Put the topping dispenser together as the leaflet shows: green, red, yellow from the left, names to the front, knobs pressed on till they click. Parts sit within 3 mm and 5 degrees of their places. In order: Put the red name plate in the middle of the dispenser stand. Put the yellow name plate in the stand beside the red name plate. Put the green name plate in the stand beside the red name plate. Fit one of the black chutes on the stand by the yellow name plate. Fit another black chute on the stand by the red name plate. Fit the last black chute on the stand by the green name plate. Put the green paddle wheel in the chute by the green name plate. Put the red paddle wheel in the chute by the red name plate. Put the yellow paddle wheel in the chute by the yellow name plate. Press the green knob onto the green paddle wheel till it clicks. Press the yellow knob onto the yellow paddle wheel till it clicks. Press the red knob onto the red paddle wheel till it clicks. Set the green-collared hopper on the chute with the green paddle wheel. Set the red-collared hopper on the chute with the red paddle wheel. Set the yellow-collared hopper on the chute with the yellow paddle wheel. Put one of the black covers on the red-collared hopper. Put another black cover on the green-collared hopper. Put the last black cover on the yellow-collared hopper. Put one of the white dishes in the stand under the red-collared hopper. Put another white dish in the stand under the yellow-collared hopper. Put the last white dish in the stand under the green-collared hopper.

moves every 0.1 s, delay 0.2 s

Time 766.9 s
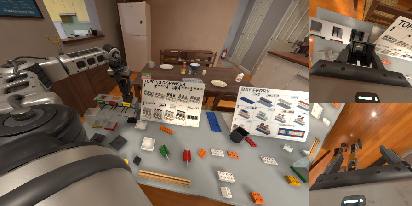C538 R586583224500600500570500429110e605530154 L451579399506594533599500485057e407532321 E545538

L455519517500501500500
L467528512
L482534507
L492528503501501501500
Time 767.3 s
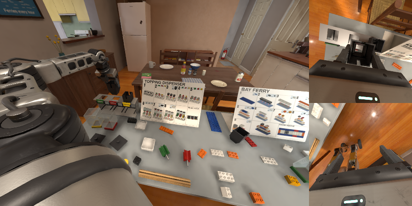C538 R586583224500600500570500429110e605530154 L430586406506594533599499483057e406533319 E545538

L498518501
L501508499500500500500
hold
L500500500
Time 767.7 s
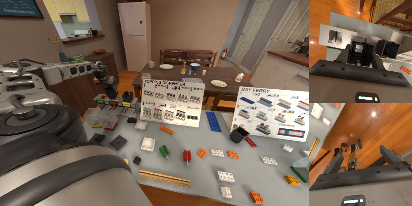C538 R586583224500600500570500429110e605530154 L425597409506594534598500482057e407533321 E545538

hold
hold
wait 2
L502502504
L503506509501500500500
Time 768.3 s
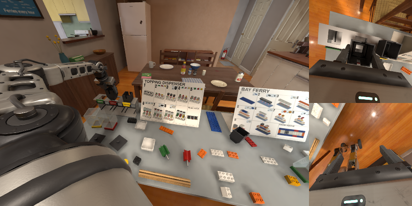C538 R586583224500600500570500429110e605530154 L425598408506594533598500482057e407533321 E545538

L503510512
L503512513
L501511509
L500509503501500499500
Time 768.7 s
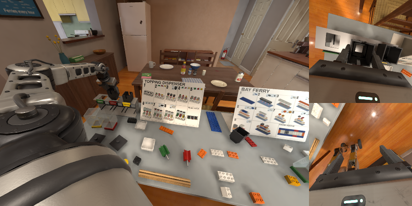C538 R586583224500600500570500429110e605530154 L426601412506594534598500482057e410534324 E545538

L500507500
L500507499500500500500
L500507500
L500507500
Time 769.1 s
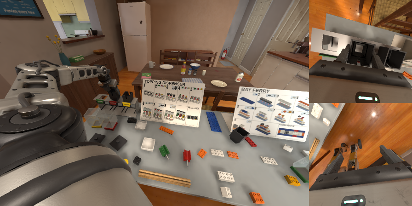C538 R586583224500600500570500429110e605530154 L426605414507594535598499482057e412535326 E545538

L500506500
L501506501
L501504501
hold
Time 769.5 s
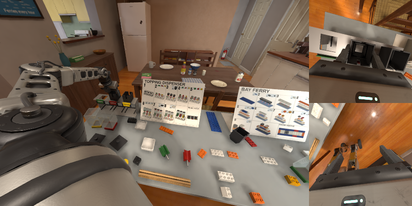C538 R586583224500600500570500429110e605530154 L426608414507594534598499482057e413535327 E545538

hold
L501500500500500500513
L501499500
L501494500
L499486500
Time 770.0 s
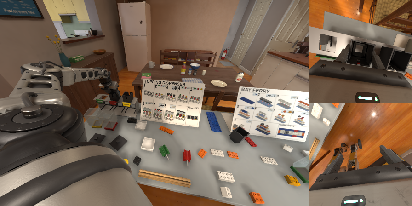C538 R586583224500600500570500429110e605530154 L426609414506594534598500482059e413535327 E545538

L499473499
L501462499
L508456497498499500500
L517455495496499500500
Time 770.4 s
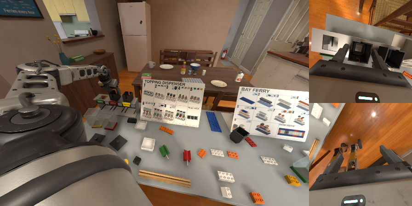C538 R586583224500600500570500429110e605530154 L427602414507594534598500482070e412534326 E545538

L527457492493499501500
L534461490492500502516
L535467490492500502500
L532473491492499501500
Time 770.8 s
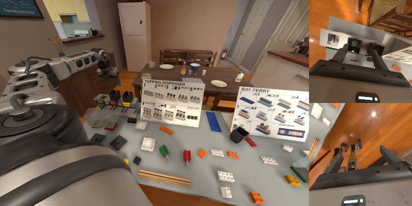C538 R586583224500600500570500429110e605530154 L434583412506596529599499483070e412533326 E545538

L523481493494499501500
L514489496497500501500
L507495498498500500500
hold
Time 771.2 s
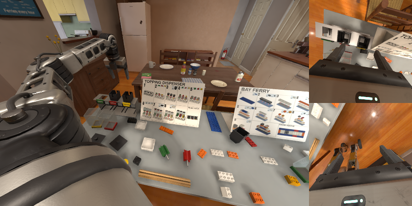C538 R586583224500600500570500429110e605530154 L446572408504598520599499484086e419532332 E545538

hold
hold
B500500498
B500500491
B500500481
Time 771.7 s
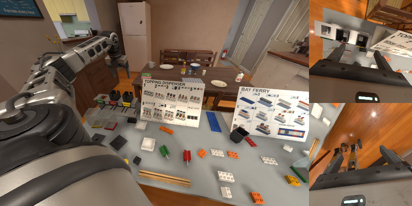C538 R586583224500600500570500429110e605530154 L448570407503598517599499484086e420532332 E545538

B500500471
R500500499 L502500500 B500500461
B500500453
B500500445
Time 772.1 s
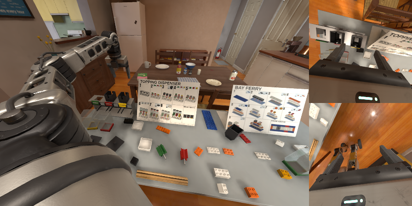C538 R586583224500600500570500429110e605530154 L448570407503598517599499484086e420532332 E545538

B500500438
L501500500 B500500432
B500500428
B500500424
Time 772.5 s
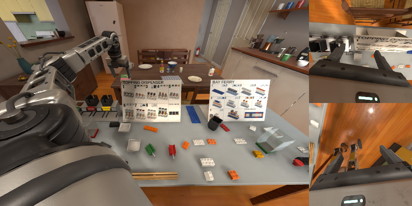C538 R586583224500600500570500429110e605530154 L449570407503598517599499484086e421532333 E545538

R500500499 B500500421
B500500420
B500500420
B500500422
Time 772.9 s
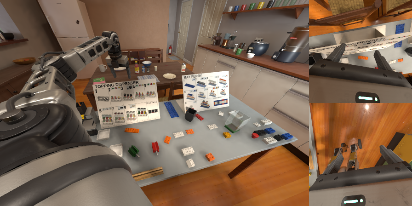C538 R586583224500600500570500429110e604530154 L449570407503598517599499484086e421532333 E545538

B500500425
B500500428
B500500433
B500500440
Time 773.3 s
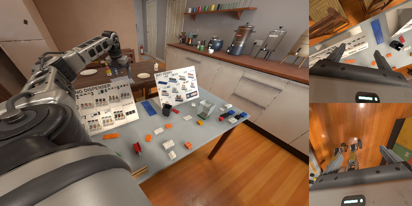C538 R586583224500600500570500429110e602530150 L449570407503598517599499484086e424532335 E545538

R500500501 B500500447
B500500455
L499500500 B500500464
B500500473
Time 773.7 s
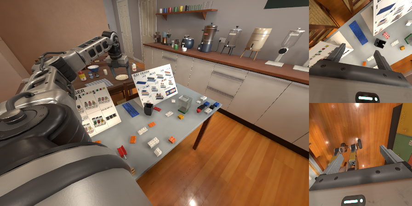C538 R586583224500600500570500429110e603530152 L449570407503598517599499484086e423532334 E545538

B500500483
R500500501 L498500499 B500500492
hold
L499500500
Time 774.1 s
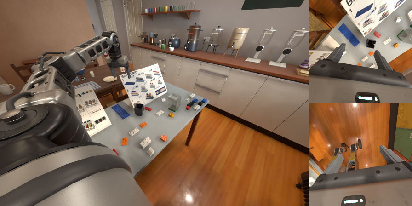C538 R586583224500600500570500429110e604530154 L449570407503598517599499484086e420532333 E545538

hold
hold
L502504499
L505510498499500500500
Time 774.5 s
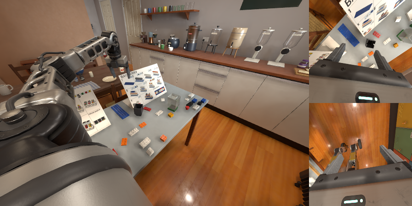C538 R586583224500600500570500429110e605530154 L448570407503598517599499484086e420532332 E545538

L510519497497500501500
L516527495496500501500
L520535494495499501500
L522540493495499501500
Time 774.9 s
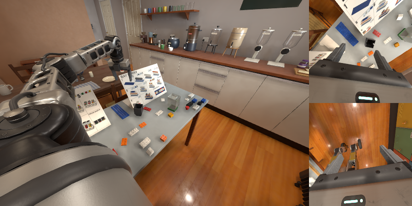C538 R586583224500600500570500429110e605530154 L452576406503599515599500484086e421533333 E545538

L523543493495499501500
L523543492495500500500
L522543493495500500500
L520542493495499501500
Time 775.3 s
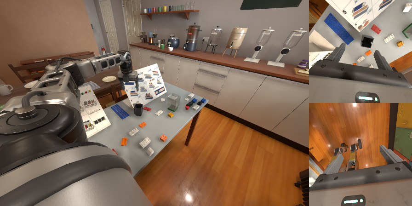C538 R586583224500600500570500429110e605530154 L461593403501600507599500485086e425536335 E545538

L516539495496500501500
L510533497
L504524498
L501514499
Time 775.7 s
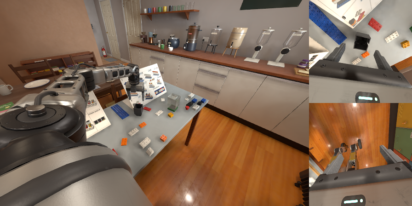C538 R586583224500600500570500429110e605530154 L469611400500600500599500486086e433541339 E545538

L501506500500500500500
hold
hold
hold
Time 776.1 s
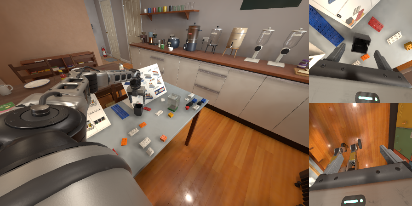C538 R586583224500600500570500429110e605530154 L470617400500600500599500486086e435544339 E545538

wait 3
L500505500
L500510499
L500518499500499500500
L500524499
L501525499
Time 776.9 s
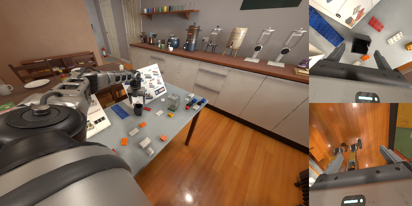C538 R586583224500600500570500429110e605530154 L470618400500600500599500486086e435545339 E545538

L500522500
L500516500
L500511499
L500505500
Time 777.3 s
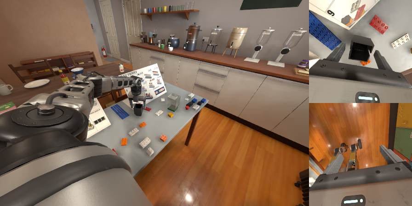C538 R586583224500600500570500429110e605530154 L470629400500600500599500486086e438549340 E545538

hold
hold
L500500500500500500460
L500500500500500500460
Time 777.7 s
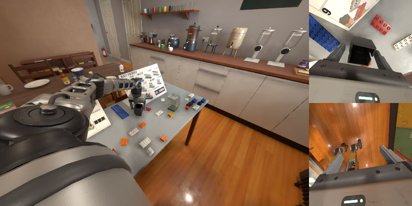C538 R586583224500600500570500429110e605530154 L470632399500600500599500486086e439550340 E545538

L500500500500500500460
L500500500500500500490
L500500500500500500490
L500500500500500500490
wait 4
L500495500
L500488500
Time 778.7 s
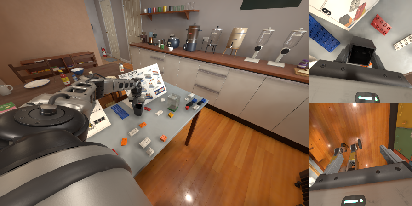C538 R586583224500600500570500429110e605530154 L470632399500600500599500486057e439550340 E545538

L499477501500499500500
L498467501500497500500
L496458502500492500500
L494452503500487500500
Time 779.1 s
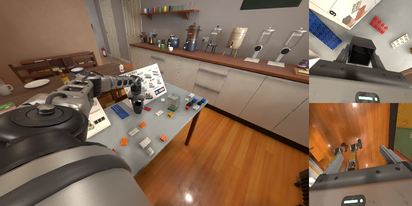C538 R586583224500600500570500429110e605530154 L470626400500600500599500487057e437548339 E545538

L492451503500485500500
L491451503499484500500e493483499
L492451504499484500500
L492450504500484500500
